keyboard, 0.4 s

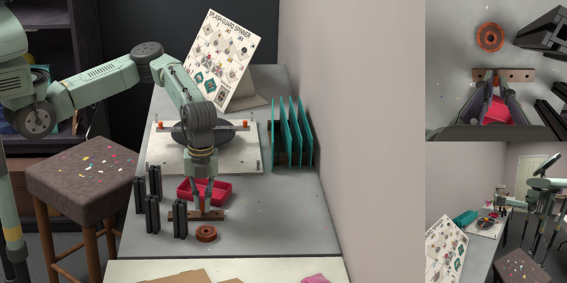R -42 872 1301, 0 100 0, -100 0 0, 11. Base. Camera 908, -1 47 88, 100 2 0

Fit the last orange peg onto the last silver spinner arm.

> d1 r44 w61 x11
